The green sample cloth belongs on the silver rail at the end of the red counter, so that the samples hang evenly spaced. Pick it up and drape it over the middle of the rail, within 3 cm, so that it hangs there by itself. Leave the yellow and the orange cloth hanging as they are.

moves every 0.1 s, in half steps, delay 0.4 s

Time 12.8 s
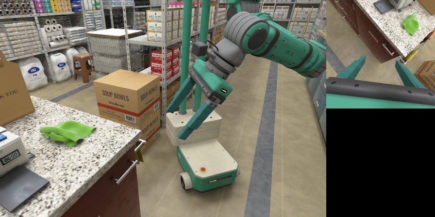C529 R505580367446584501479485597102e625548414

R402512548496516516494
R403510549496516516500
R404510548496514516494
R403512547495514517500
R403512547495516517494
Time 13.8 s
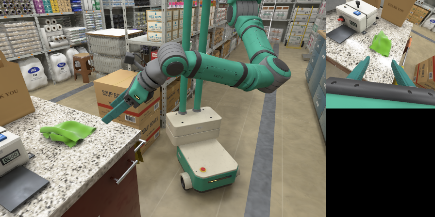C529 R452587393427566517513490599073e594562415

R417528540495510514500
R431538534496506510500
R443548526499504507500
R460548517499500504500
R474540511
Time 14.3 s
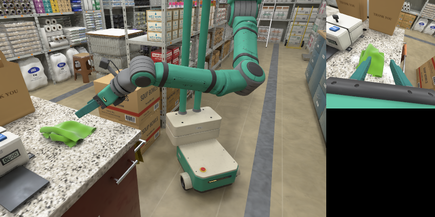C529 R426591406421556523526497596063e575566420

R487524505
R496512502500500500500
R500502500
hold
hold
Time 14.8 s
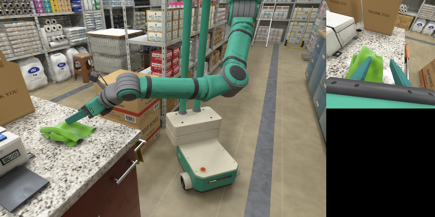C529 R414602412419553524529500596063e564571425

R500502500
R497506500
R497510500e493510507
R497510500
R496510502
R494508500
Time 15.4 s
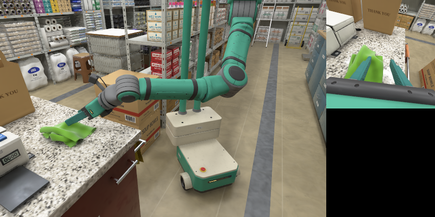C529 R414603412419553524529500596063e563571426

R496508502
R497508500
R496510502
R496510502
R496510502
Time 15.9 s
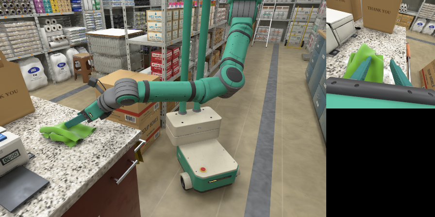C529 R413606412419553525529500596063e562573428

R497510500
R497512500
R499512499
R500510500
R500510500
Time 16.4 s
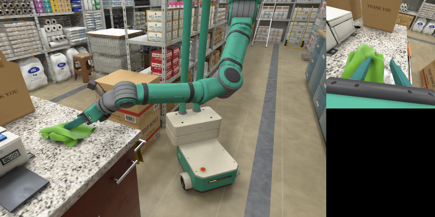C529 R412609413419553525529500596063e561574428

R500510500
R500500500
hold
hold
hold
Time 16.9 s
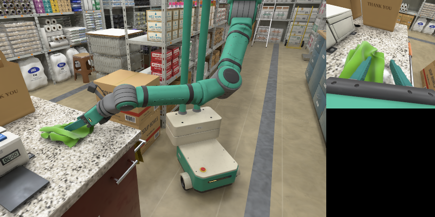C529 R411611412419553524529500596063e560574429

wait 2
R499502501500500500483
R499502501500500500462
hold
R500502500500500500490
R500502500500500500490
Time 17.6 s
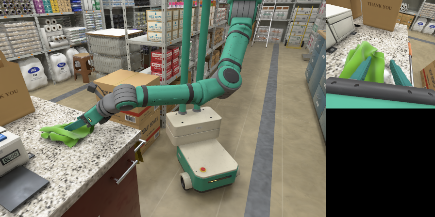C529 R411611412419553524529500596063e560574429

R500502500500500500491
R500502500500500500491
R500502500500500500492
R500502500501500499492
R500502500501500499493
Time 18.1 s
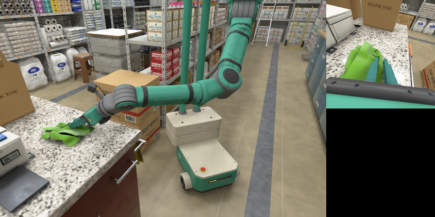C529 R411611413418553524529500596017e560575429

hold
hold
hold
hold
hold
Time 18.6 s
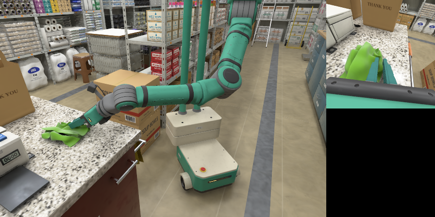C529 R411611413419553524529500596015e560574429

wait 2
R500486503499502499500
R499464504
R496440504500504500500
R495424506500504500494
R492410509500506500494
R489406515500508500495
R485406519500508500495
R480408525500508500500
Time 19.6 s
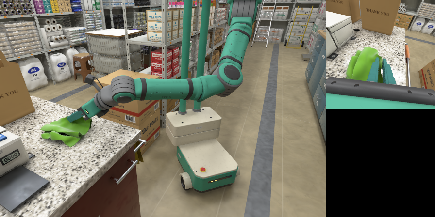C529 R411602413419553526531500595011e560571427

R473410532500510500500
R469414537500512500500
R465416541501512501500
R463420540501510501500
R466426537500508500500
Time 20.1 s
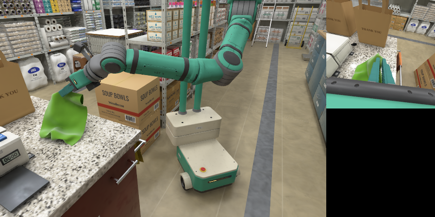C529 R406577419421553531537501593008e555558423

R470436532500508500500
R478454524500506500500e468472514
R487468518500504500500
R493482507
R499494501
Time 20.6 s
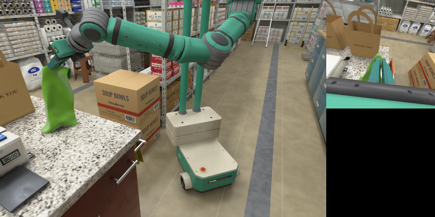C529 R397555429425553539546500589008e543543424

hold
hold
R500500500
hold
hold
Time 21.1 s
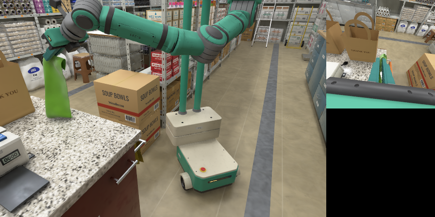C529 R395550432426553541548500588008e538538426

hold
hold
R508512512
R517526529
R526540543
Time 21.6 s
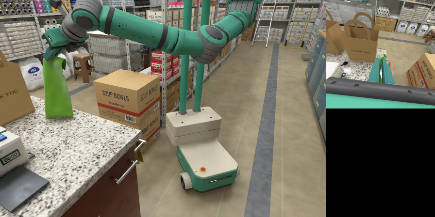C529 R395550432426553540548500588008e538538426

R532548554
R537558564501502501500
R538566568
R534576558
R526586546e529566513
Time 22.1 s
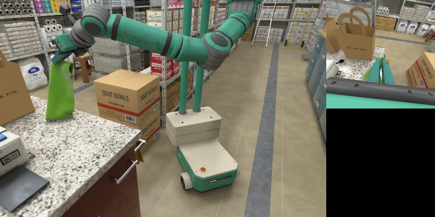C529 R399556439425553540547500588008e543543424

R519594536
R516596533
R517596532
R521594533
R521592539
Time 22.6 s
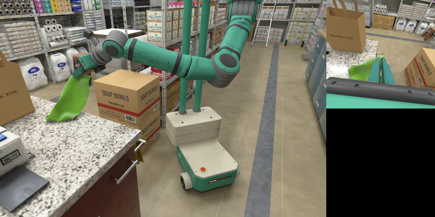C529 R407577454425553541548500588008e554560424

R523590543
R525590544
R525588544
R522582542e523552534
R521576536
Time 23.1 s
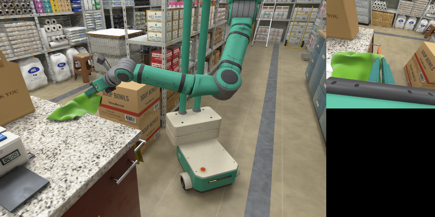C529 R412603464425553541548500588008e561576430

R520574535500500497500
R517572532
R512568525
R509564517
R507554510
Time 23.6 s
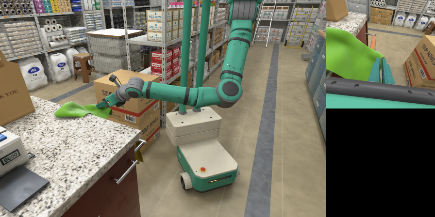C529 R418625475426553541548500588008e568590439

R503538503
R500520500
R500506500
hold
hold
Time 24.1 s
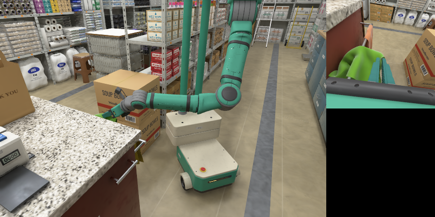C529 R421642480426553541548500588008e570598445

hold
hold
hold
hold
hold
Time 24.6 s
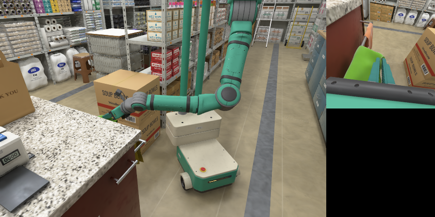C529 R421643480426553541548500588008e570599446

hold
hold
hold
hold
hold
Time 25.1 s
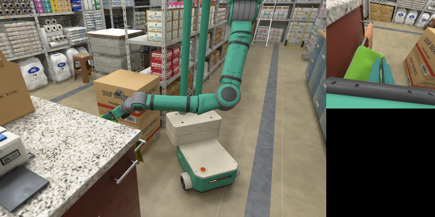C529 R421643480426553541548500588008e570599446

hold
hold
R489500506
R478500512
R474500514
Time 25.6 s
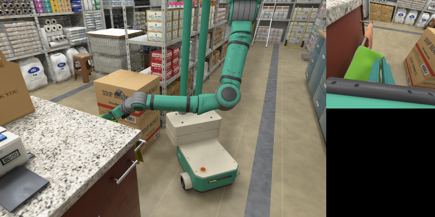C529 R421643480426553541548500588008e570599446

R479498511
R489500506
R497500503
hold
hold
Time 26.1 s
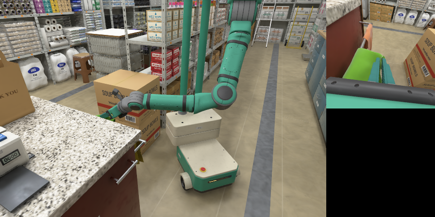C529 R417643482426554541548500588008e566598447

hold
hold
hold
hold
R500500500500500500522
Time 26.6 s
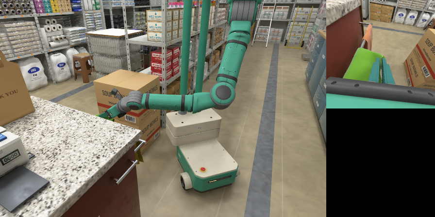C529 R416643483426553541548500588008e565597447

hold
R500498500500500500521
hold
hold
hold
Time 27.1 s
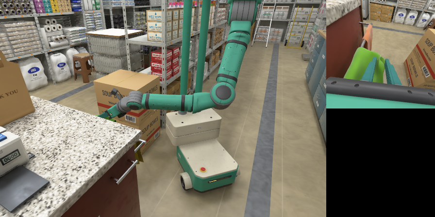C529 R416644483426553541548500588030e565597447

R501498501
R512492505
R524482509499500499505
R539470514497500497500
R546462521498500496504
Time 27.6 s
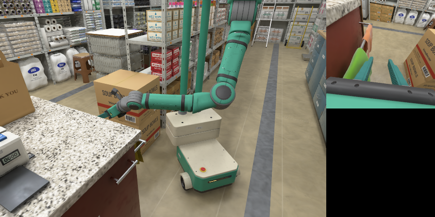C529 R416643483426553541548500588050e565597447

R548462522498500496500
R546464521498500496500
R537472515
R525480512500502497500
R512490505
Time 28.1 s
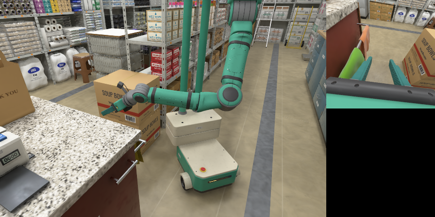C529 R425636486427556540548500588058e572599445

hold
R500500500500500500500
hold
hold
hold
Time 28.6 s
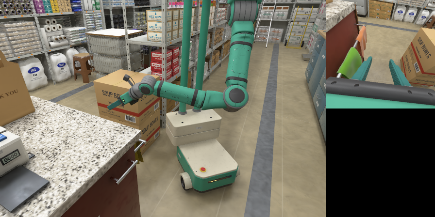C529 R432631489428557539548500588058e578600445

hold
hold
hold
hold
hold
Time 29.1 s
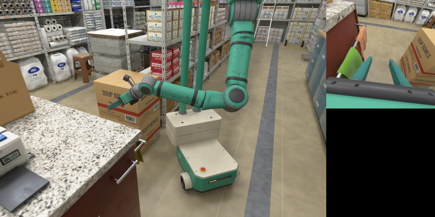C529 R432631489428557539548500588058e578600445

hold
hold
hold
hold
hold
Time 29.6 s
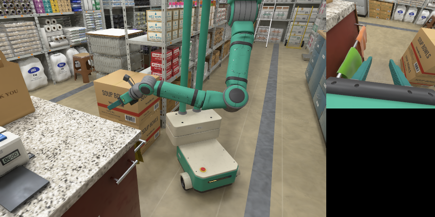C529 R432631489428557539548500588058e578600445

hold
hold
hold
hold
hold
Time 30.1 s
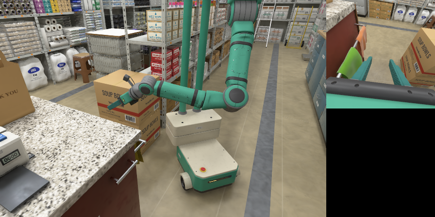C529 R432631489428557539548500588058e578600445

hold
hold
hold
hold
hold
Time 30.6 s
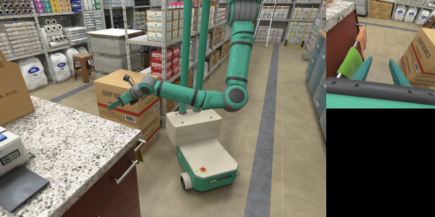C529 R432631489428557539548500588058e578600445

done
